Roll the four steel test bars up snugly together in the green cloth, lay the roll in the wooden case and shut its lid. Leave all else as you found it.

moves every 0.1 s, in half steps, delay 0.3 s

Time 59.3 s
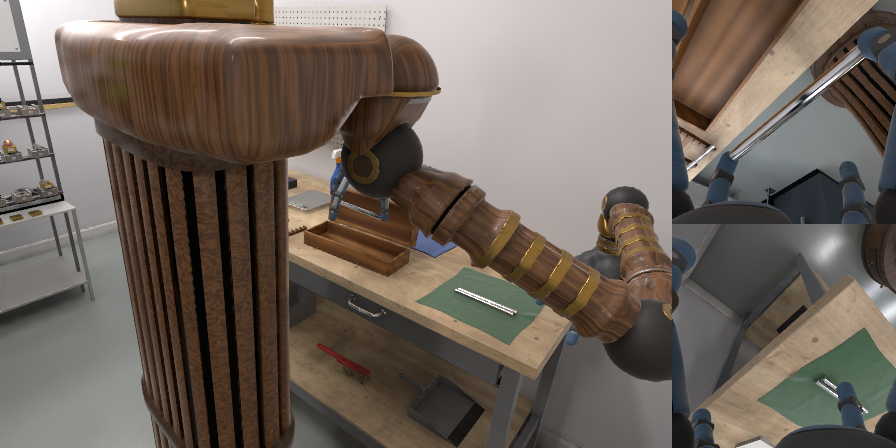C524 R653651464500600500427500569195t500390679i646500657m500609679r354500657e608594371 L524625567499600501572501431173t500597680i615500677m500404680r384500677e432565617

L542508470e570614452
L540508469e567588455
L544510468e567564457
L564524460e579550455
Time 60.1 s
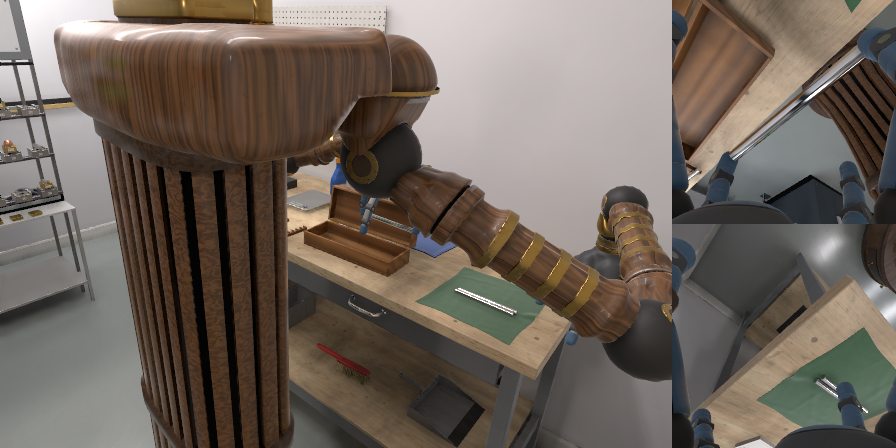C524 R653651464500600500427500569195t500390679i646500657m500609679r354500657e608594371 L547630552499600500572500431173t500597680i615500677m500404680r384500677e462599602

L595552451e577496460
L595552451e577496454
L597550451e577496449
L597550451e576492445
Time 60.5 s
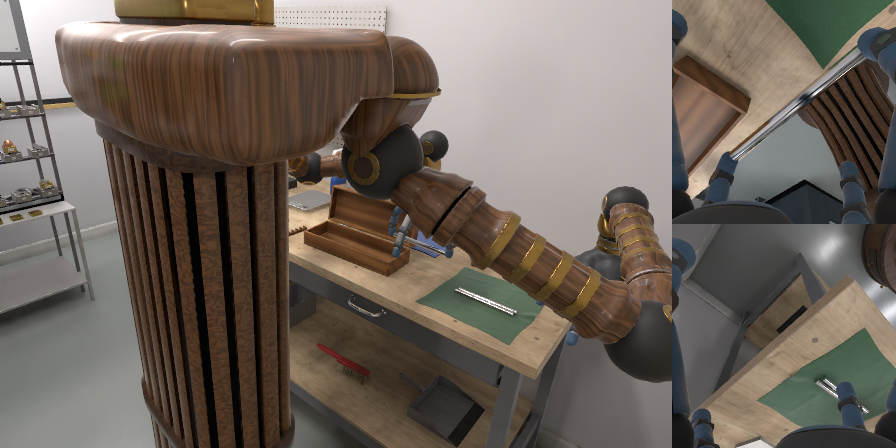C524 R653651464500600500427500569195t500390679i646500657m500609679r354500657e608594371 L570642541498600499573501431173t500597680i615500677m500404680r384500677e482603592

L597552451501498496500e575490442
L594552454e573490436
L588552456e566490434
L568552465e550496442
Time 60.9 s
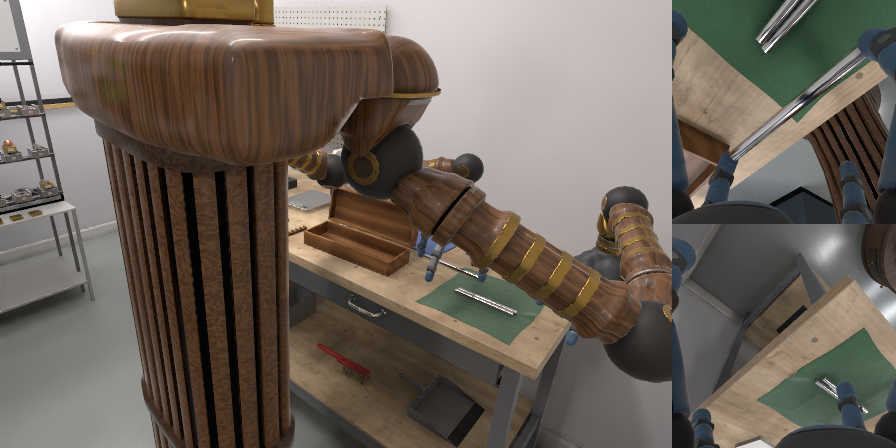C524 R653651464500600500427500569195t500390679i646500657m500609679r354500657e608594371 L592655530497600499573501431173t500597680i615500677m500404680r384500677e500601580

L546552475e531504455
L521550488e511512473
L506542498e499514485
L499530504501500496500e497512492
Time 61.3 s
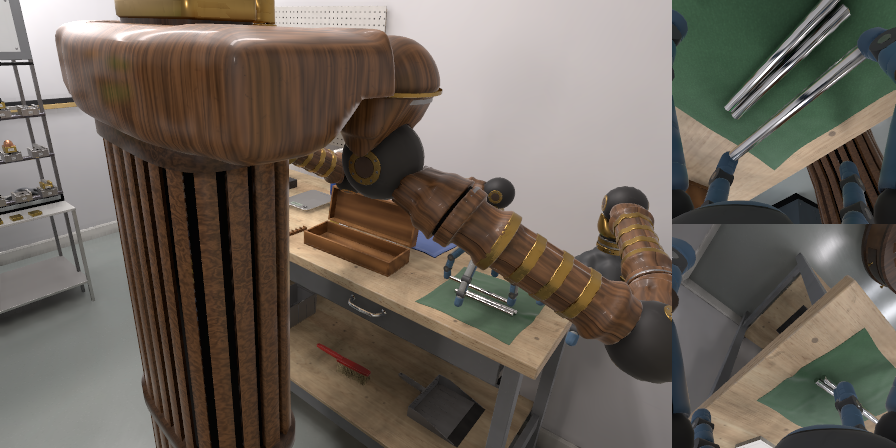C524 R653651464500600500427500569195t500390679i646500657m500609679r354500657e608594371 L609667521497600500573502432173t500597680i615500677m500404680r384500677e515600566

L499520504e500506494
L499510504
L499502503
hold
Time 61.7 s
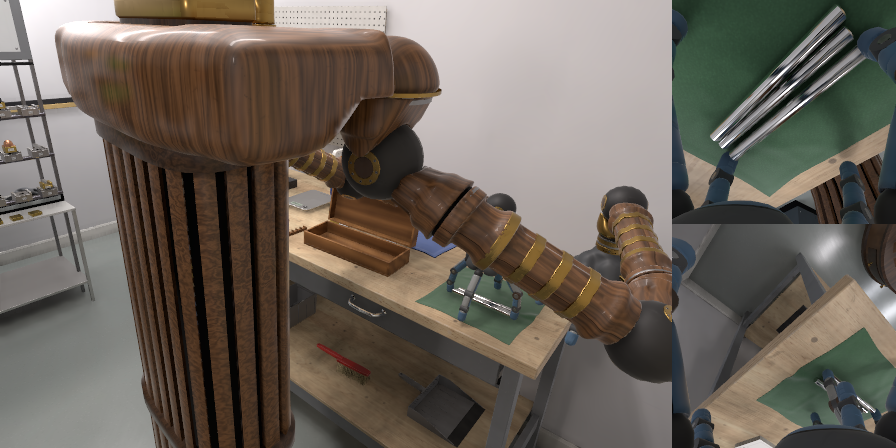C524 R653651464500600500427500569195t500390679i646500657m500609679r354500657e608594371 L611676520499600500573501432173t500597680i615500677m500404680r384500677e516602562

hold
L498500501e502508489
Le496526478
Le493538469
Le491540463
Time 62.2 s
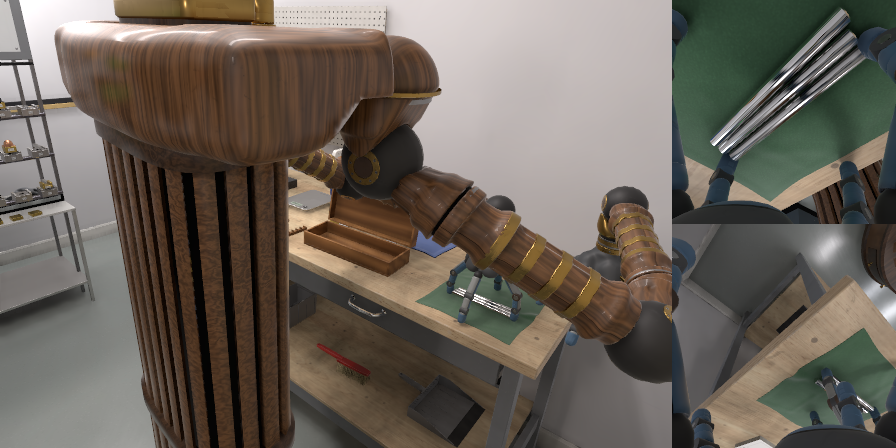C524 R653651464500600500427500569195t500390679i646500657m500609679r354500657e608594371 L612677520500600500573500432173t500597680i615500677m499404680r384500677e515603562

Le493536462
Le493534462
Le495532462
Le494530460
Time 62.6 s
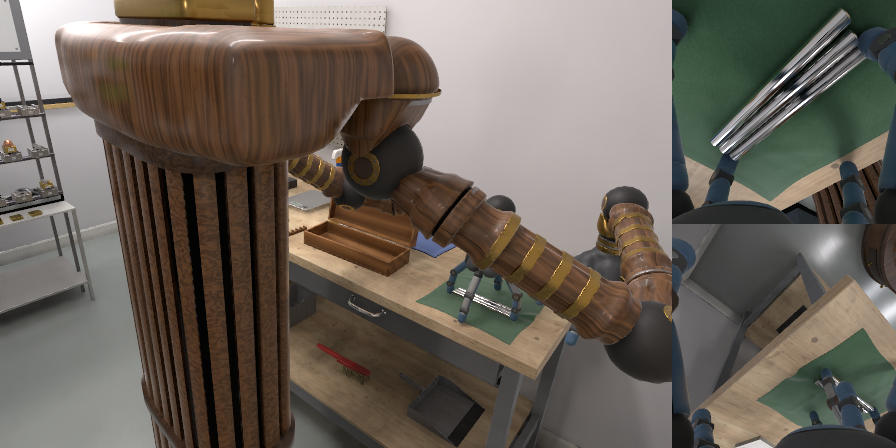C524 R653651464500600500427500569195t500390679i646500657m500609679r354500657e608594371 L612677520499600500573500432173t500597680i615500677m499404680r384500677e514610557

Le496528459
Le497524461
Le499522460
Le499518460
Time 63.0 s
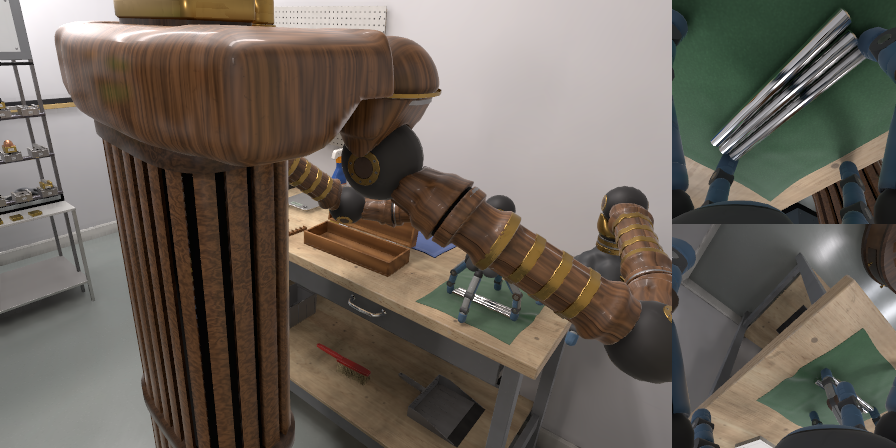C524 R653651464500600500427500569195t500390679i646500657m500609679r354500657e608594371 L612677520499600500573500432173t500597680i615500677m500404680r384500677e511620546

Le499518460
Le500516460
Le500514460
Le500510460
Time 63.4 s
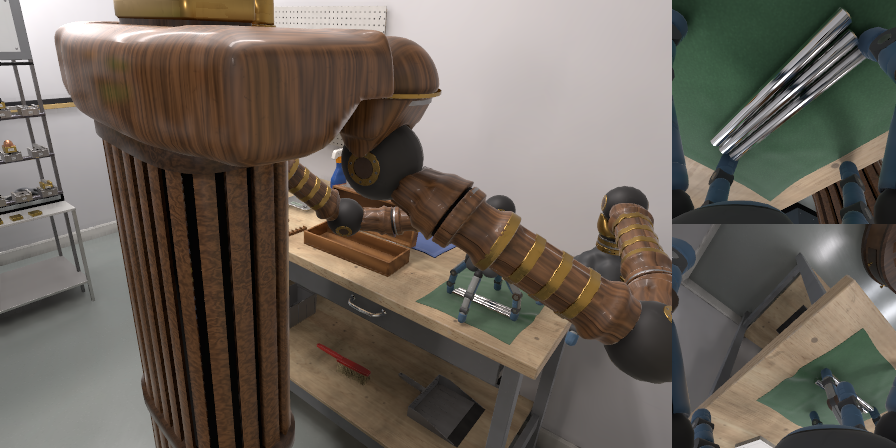C524 R653651464500600500427500569195t500390679i646500657m500609679r354500657e608594371 L612677520499600500573500432173t500597680i615500677m500404680r384500677e510624540

Le501510461
Le501508461
Le503506461
Le504504463
